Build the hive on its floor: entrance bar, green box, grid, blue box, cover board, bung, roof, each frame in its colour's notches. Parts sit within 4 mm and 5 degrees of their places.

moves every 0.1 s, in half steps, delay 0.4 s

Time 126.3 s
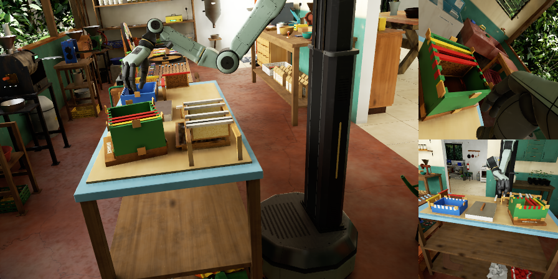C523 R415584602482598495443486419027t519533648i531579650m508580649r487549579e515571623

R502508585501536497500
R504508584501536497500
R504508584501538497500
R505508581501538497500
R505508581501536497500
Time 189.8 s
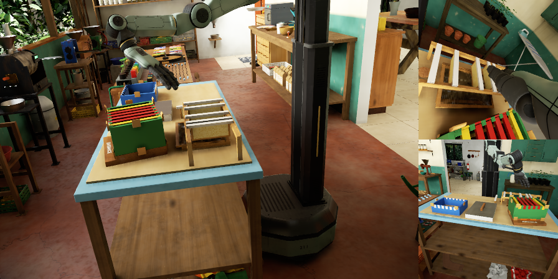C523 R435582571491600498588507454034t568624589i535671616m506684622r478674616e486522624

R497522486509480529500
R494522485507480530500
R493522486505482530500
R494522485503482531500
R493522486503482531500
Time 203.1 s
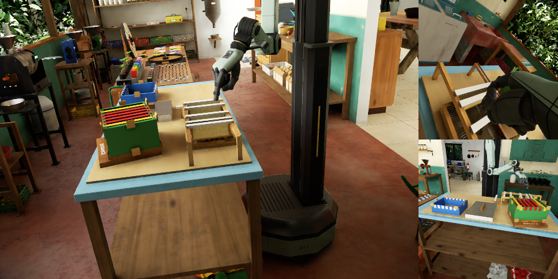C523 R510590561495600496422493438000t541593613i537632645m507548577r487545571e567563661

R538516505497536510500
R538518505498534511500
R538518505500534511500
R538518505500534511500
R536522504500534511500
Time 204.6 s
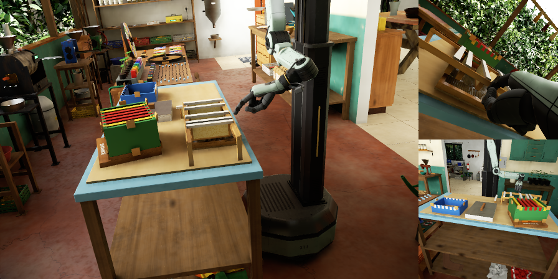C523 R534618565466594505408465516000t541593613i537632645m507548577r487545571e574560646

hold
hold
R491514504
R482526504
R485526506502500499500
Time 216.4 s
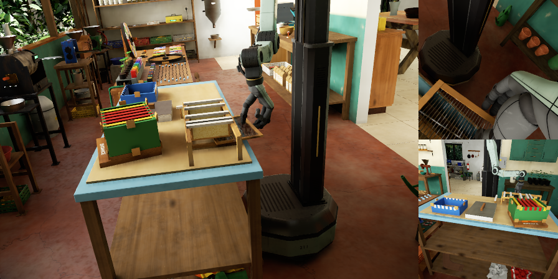C523 R530624567451587490585550519036t520528649i531584650m508584650r486549580e561559643

R498486501498500507500
R503484501497500510500
R503486501497500510500
R503488501497500510500i500499500
R502490499497500510500
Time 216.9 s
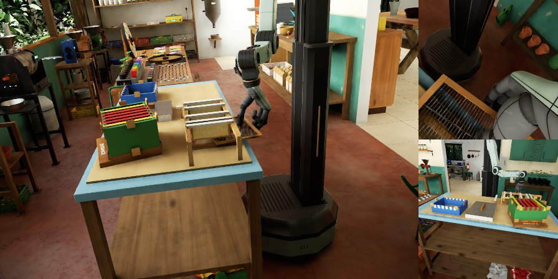C523 R527624566450586489584551519036t520528649i531584650m508584650r486549580e560558642

R500494500499500509500
R502494499499500509500
R503492501497500510500
R503492501497500510500
R501494502499500509500
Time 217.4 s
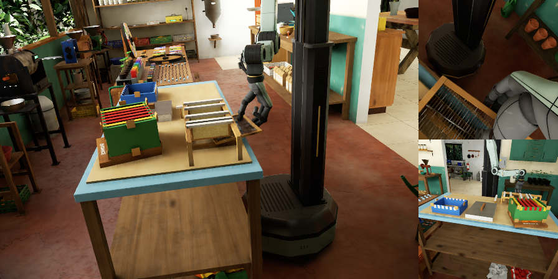C523 R527620566444582487580558517036t520528649i531584650m508584649r486549580e562559645

R501496502498500507500
R500498500500500504500
hold
R500498500
Rt500501500m500499500
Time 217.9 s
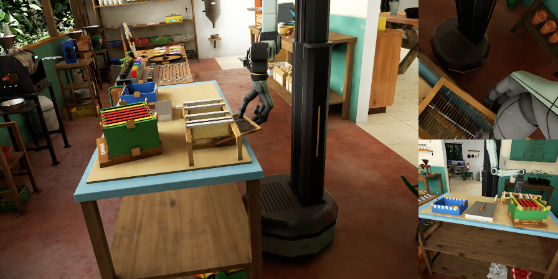C523 R527618566437576486574565516036t520528649i531584650m508584650r486549580e564560647

Rt500505500m500496500
hold
Rt500504500m500496500
R500500500t500504500m500501500
Rm500501500
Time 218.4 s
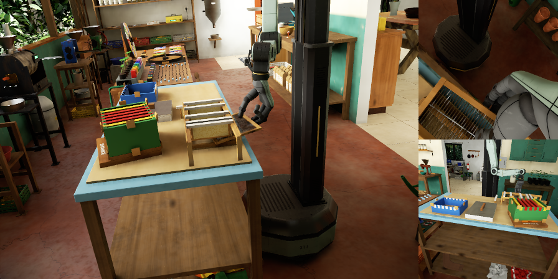C523 R527618566435574486573567516035t520529649i531584650m508583649r486549580e565560647

Rt500503500
Rt500503500
Rt500503500
Rt499503500
Rt499503500
Rt500503500
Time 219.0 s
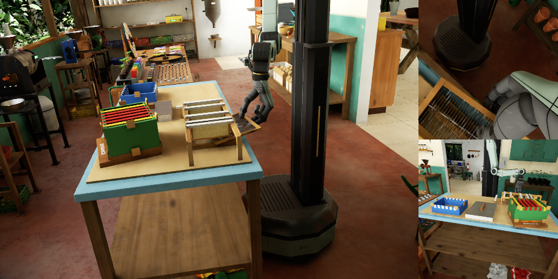C523 R527618566435574486573567516027t520537649i531583650m508582650r486549580e565560647

Rt500503500
Rt500503500
Rt500503500
Rt500503500
Rt500503500
Rt500503500
Rt500503500
Rt500503500
Rt500503500
Rt500503500
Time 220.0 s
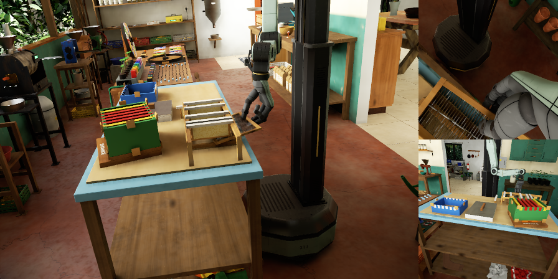C523 R527618566435574486573567516018t520546649i531583650m508582650r486549580e565560647

Rt500500499i500498499m500498499r500500499
Rt500505498i500496499m500496499r500500497
Rt501510496i499493499m500493498r500500496
Rt501512495i499493499m500493498r500500496
Rt501510496r500500497
Ri500495499m499495498r500500497
Rr500500497
Rr500501497
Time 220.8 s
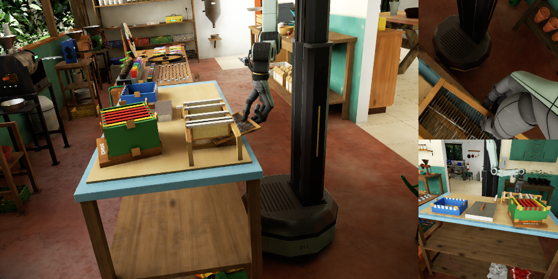C523 R527618566435574486573567516007t520553647i530580649m508578649r486549577e565560647

Rr500501497
Rr500501497
hold
R504500500i499495498r500501497
R521504505499500503500
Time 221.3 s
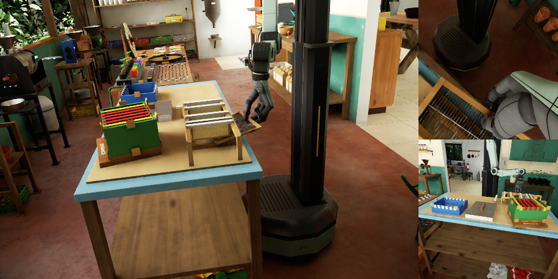C523 R527618566435574486572567516004t520555646i530579649m508577649r486549572e565560647

R540506509500500504500
R552504513498498507500
R558500512497498510500
R559498514496500512500
R556496513497500514500
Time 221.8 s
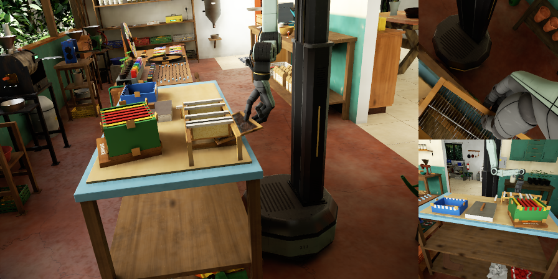C523 R529618567434574486572568516004t520555646i530579649m508577649r486551568e565560648

R554494512497500516500
R551494511496500517500
R542494510496500517500t500507497m500495498r500501500
R535494508496500518500i500496500
R528494507496500518500
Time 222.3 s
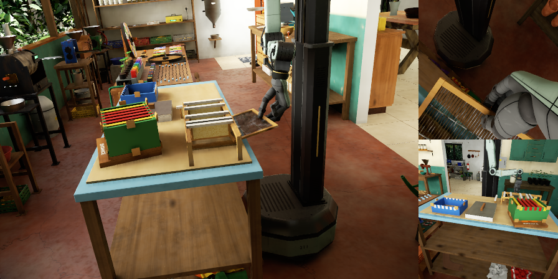C523 R542618570428567484565574514003t520555646i530578649m508577649r486551567e570562656

R526496505496500517500
R521496505496500517500
R515498505496500518500
R510498503496500518500t501507498
R504498500496500518500t501504499i500498499m500496499
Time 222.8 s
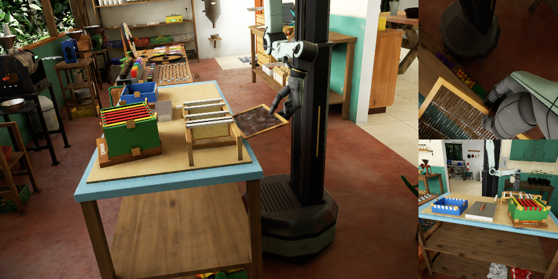C523 R554615572416551481550586511003t520555646i530577649m508577648r486552567e573562659

R502500499494500519500
R500500500494500519500t501505498i500497499
R500490500496500518500
R500480500497500516500t500506498
R501464502498500511500
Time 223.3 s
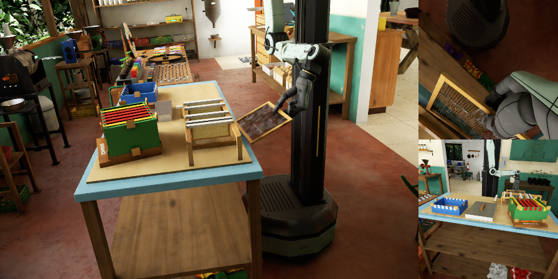C523 R558614573409535479534594508000t520557646i530576649m508575648r486552567e575562659

R501448502
R500438500t500508497
R500430500
R500414500i499496499
R497400497
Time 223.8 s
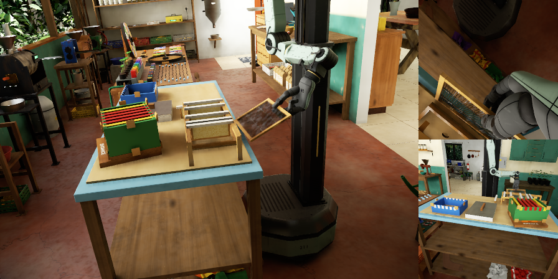C523 R557611573405521479520598505001t520555646i530576649m508575648r486552567e576562659

R478408491t501508497m500496499
R453424483499500503500
R424450475
R405470469501498502500
R397478470
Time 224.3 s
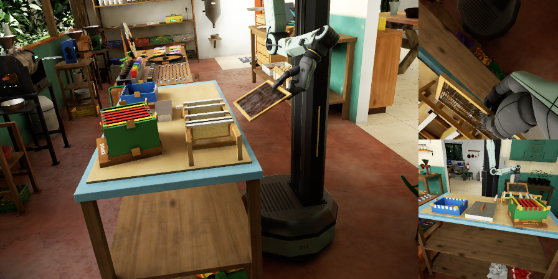C523 R557588573405520478520598505001t520555646i530576649m508575648r486552567e576562658

R398480472501496502500
R398480474
R397480475498496501500
R395480477
R396480479
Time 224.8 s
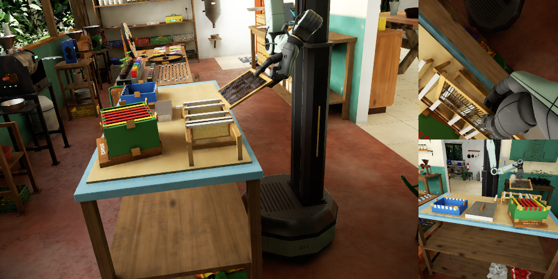C523 R539575567405521477520598505001t520555646i530576649m508575648r486552567e574562653

R397480481501496502500t500508497
R395480482
R394480484500496500500
R394482486
R393484489500496500500
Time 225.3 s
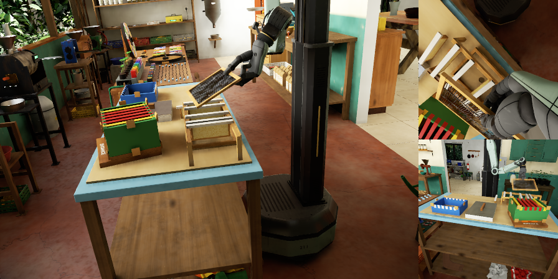C523 R508569560405521475520598505001t520555646i530576649m508575648r486552567e567560646

R392488491
R393492493498496501500
R392494496
R392496498500496500500
R392500498
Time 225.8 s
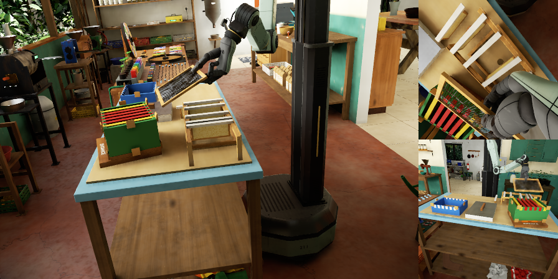C523 R479564556406521472520598506001t520555646i530576649m508575648r486552567e557556638

R396504501
R404508502499498498500
R432516502499496498500
R460520502
R485516501
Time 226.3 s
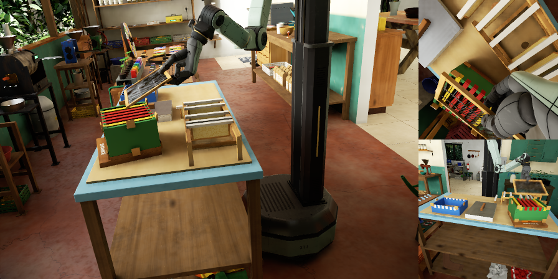C523 R449562554407521470520598507001t520555646i530576649m508575648r486552567e543551631

hold
hold
hold
R499512498
R499524498499502503500
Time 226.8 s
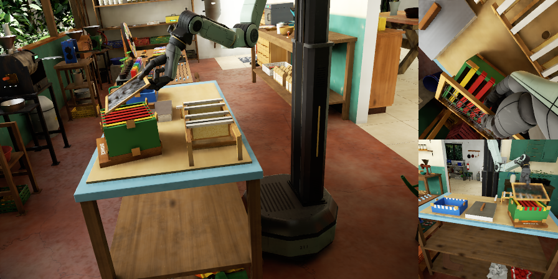C523 R432566555408521468520598507001t520555646i530576649m508575648r486552567e534547629

R500530500
R502530499i500495499
R501530502
R501528502
R501528502m500496499
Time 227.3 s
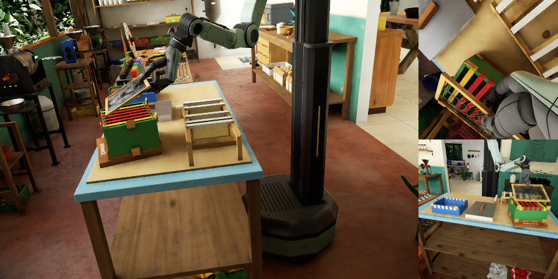C523 R432569555407521469520598507001t520555647i530576649m508575648r486552567e535547629

R500528500
R502528499
R502524499t501508497
R501514502
hold
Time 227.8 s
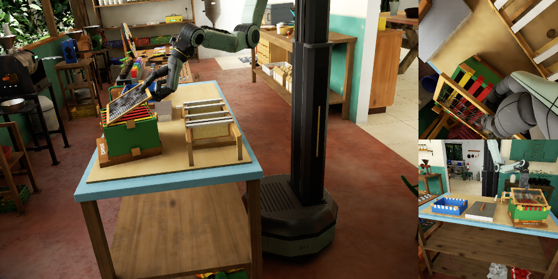C523 R432577555407520469519598506001t520555647i531576649m508575648r486552567e536548631

hold
R500498500
R500498500500498500500
R502498499
R503500501500496500500
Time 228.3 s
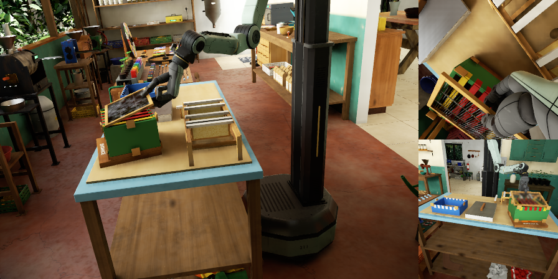C523 R433582555407520469519598506000t520556646i531575649m508575648r486552567e536548631

hold
R501500502500496500500
R503500501500496500500
R503502501500496500500
R503502501501496502500
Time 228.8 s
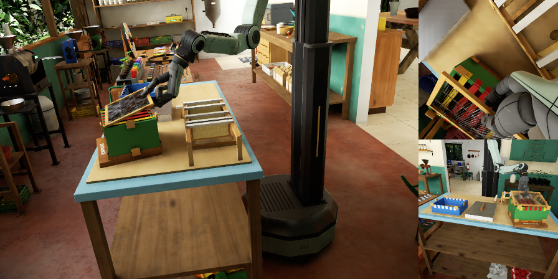C523 R433582555408521467519598507000t520556646i531575649m508575648r486552567e537549632

R505502502501496502500
R512510504
R520516508
R522520507i499495499
R519520506m500496499
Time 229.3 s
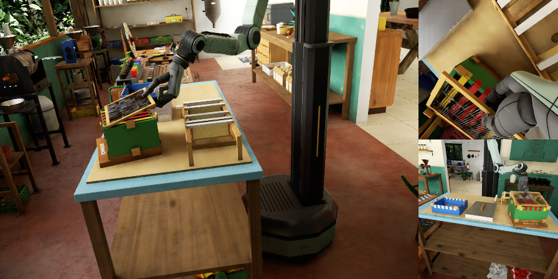C523 R433582555409520464519598508000t520556646i531575649m508575648r486552567e537549633

R512518504
R508518504t501505498i500497499
R503512503t500502500i500499500m500499500
Rt500499500i500501500m500501500
hold
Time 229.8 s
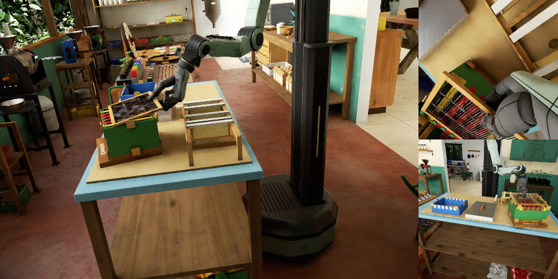C523 R438587556409520463519598508000t520557646i530575649m508574649r486552567e541552636

Rt500499500i500501500m500501500
Rt500499500i500501500m500501500
Rt500497500i500503500m500504500
Rt500489501i500508500m500507500r500499503
Rt500479502i500511501m500511501r500499506
Rt500478502i500510501m500509501r500499506
Rt500484501r500499507
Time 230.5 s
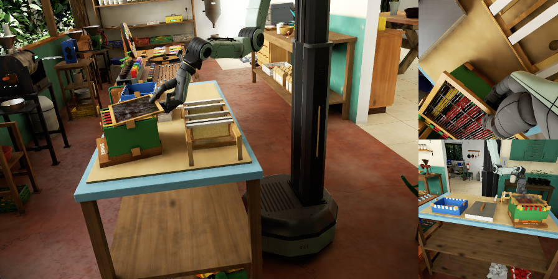C523 R439589557409520463519598508002t520555646i530576649m508576649r486552567e542553636

Ri500501500m500501500r500499506
Ri500499500m500499500r500498505
R504500500499504498500t500498500i500498500m500498500
R510498503499508498500i500497500m500497500
R520498508500508500500m500497500
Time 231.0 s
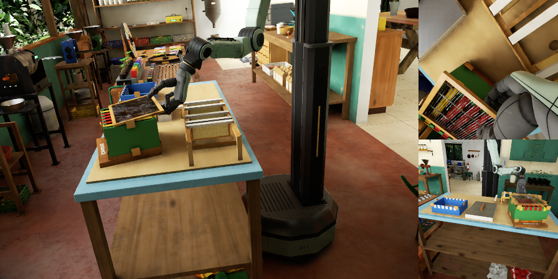C523 R439589557409520463519598508037t520532648i530589650m509588650r486550574e542553636

R531496510500506500500i500497500
R531486510
R522476509
R505480502
R487488494
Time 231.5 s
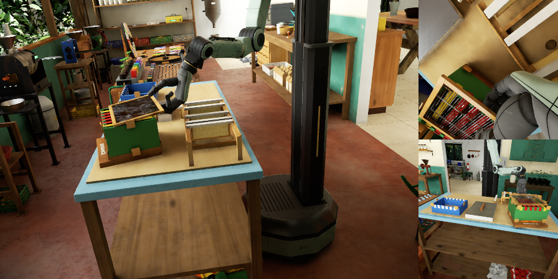C523 R441589558408521467520598507037t519529648i530586650m508585650r486548579e543553637

R478496491
R476500492
R476502494
R478500493
R483502494
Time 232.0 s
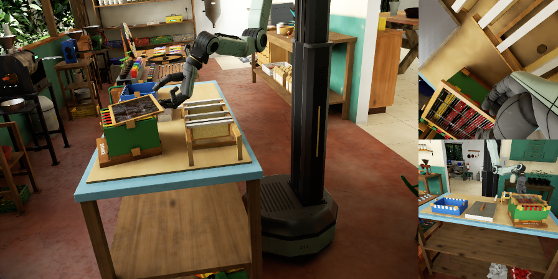C523 R445585559408521468520598507036t519529648i530584650m508584650r486548579e545554638

R488506496
R493510498
R500514500
R512512504
R520504508
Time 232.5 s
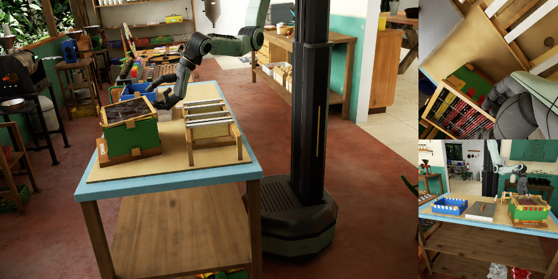C523 R439585557408521468520598507036t519529648i530584650m508584650r486548579e541551634

R515500505
hold
R500500500
hold
R500496500
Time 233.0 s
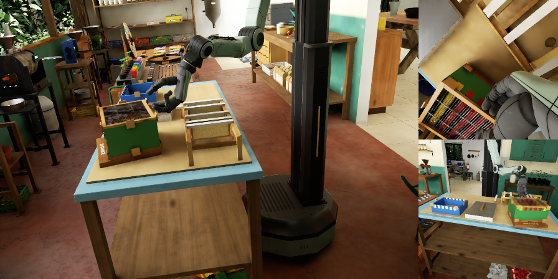C523 R440587557408521468520598507036t519529648i530584650m508584650r486548579e542552635

R505474502
R508450505502502499500t500497500i500502500m500502500
R503446514504510492500t500495500i500504500m500504500
R494454519503520484500
R488472524504528482500
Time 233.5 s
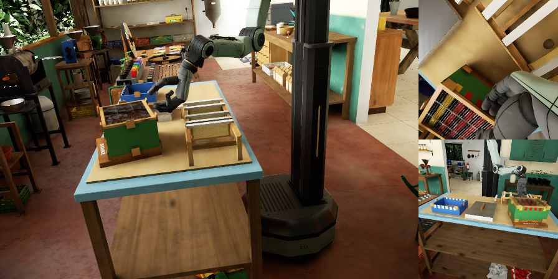C523 R440587557408521468520598507036t519529648i530584650m508584650r486548579e542552636

R482488526505530479500
R480496527505530479500
R481496529503532480500
R481496530501534480500
R481496530501532480500
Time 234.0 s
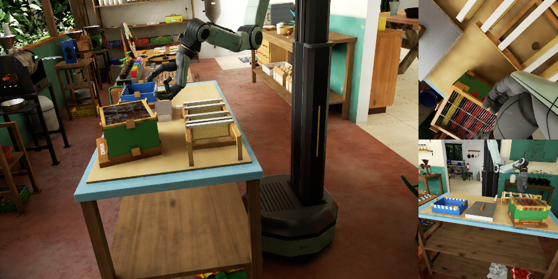C523 R441576561407528477528596506044t519524648i530588650m508588650r486548579e538549631

R480496531500532483500
R480496531498534484500
R480496531498534484500
R478496532498532484500
R478498534496532484500
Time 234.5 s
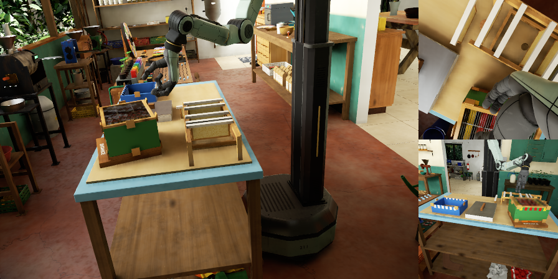C523 R436576571413548508548588497045t519524648i530588650m508588650r486548579e527540624

R478498534494534485500
R479496536493534486500
R479496536493534486500
R479498536493532486500
R477498536493532488500
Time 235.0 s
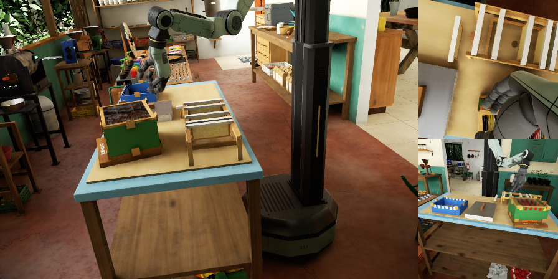C523 R431576581427560533557580478045t519524648i530588650m508588650r486548579e515531621

R478496538492534490500
R478496538490534491500
R480498537489534489500
R481498539490534491500
R479498540491534493500
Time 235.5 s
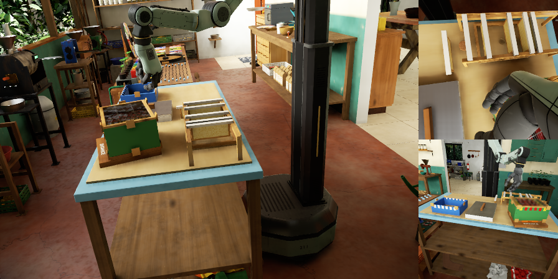C523 R426576591449571549556570455045t519524648i530588650m508588650r486548579e504521623

R479498542489534493500
R479496542489534493500
R479498542489534493500
R479498542490534495500
R480498544490534495500
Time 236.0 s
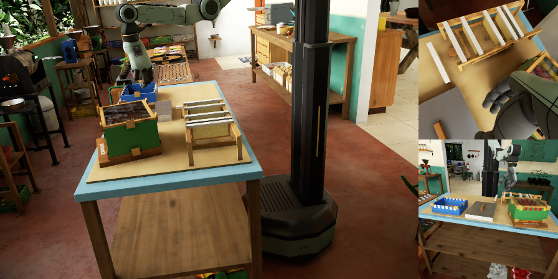C523 R421576602473579555543561433045t519524648i530588650m508588650r486548579e494514630

R480498544490536497500
R482498543489536498500
R482500543489534498500
R483500545491534499500
R483498545491534499500
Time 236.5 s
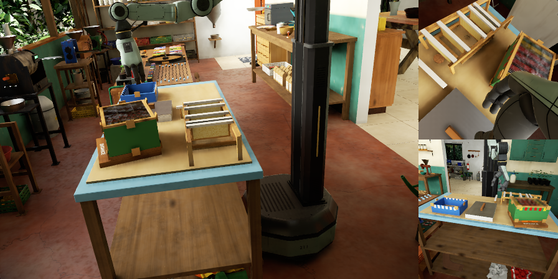C523 R417575613494585552523552418045t519524648i530588650m508588650r486548579e487511640

R483500547491536499500
R483500547490536502500
R485500546492534501500
R485498546492534501500
R486498548493536503500
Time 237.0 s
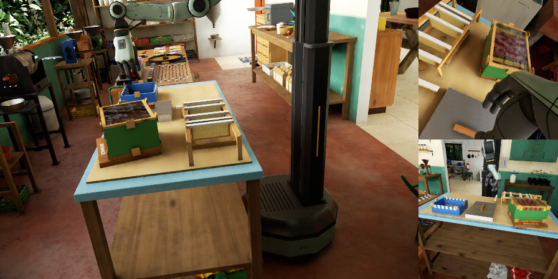C523 R412575625513590541492543410045t519524648i530588650m508588650r486548579e485513650

R486500548493536503500
R485500546493536503500
R486500548494536502500
R488498549494536502500
R488500547495534504500
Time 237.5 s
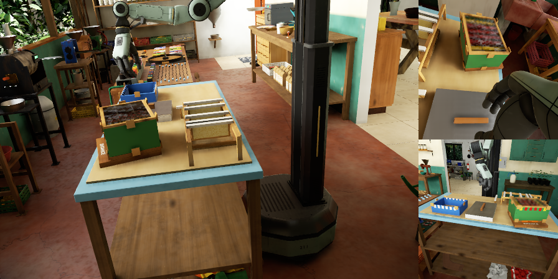C523 R408575638524593527461535415045t519524648i530588650m508588650r486548579e487518661

R488500547495536504500
R488500549495536504500
R488500549495536504500
R490500548497536503500
R490500548497536503500
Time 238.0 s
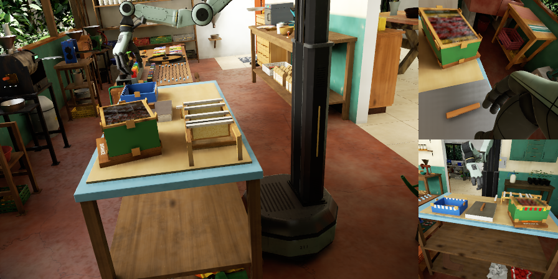C523 R405575650528595512433528431045t519524648i530588650m508588650r486548579e490524670

R490500548497536503500
R490500548497536503500
R490498548499534503500
R492500548499534503500
R493500550499536503500
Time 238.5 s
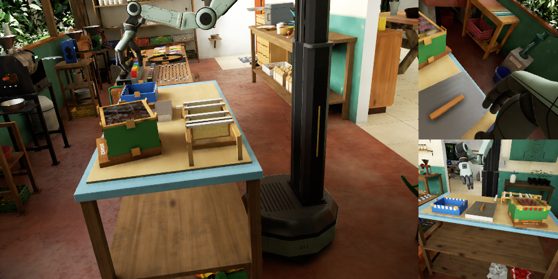C523 R401575663527596497413523457045t519524648i530588650m508588650r486548579e495529676

R492500548499536503500
R490498548499536503500
R493500550499538503500
R493500550501538502500
R495500549501536502500
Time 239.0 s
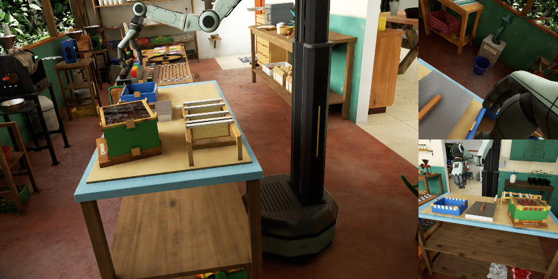C523 R399575675523597488403521485045t519524648i530588650m508588650r486548579e499533681

R495500549499536503500
R495500549498536501500
R493500550500536500500
R493500550500536500500
R495500549500536500500
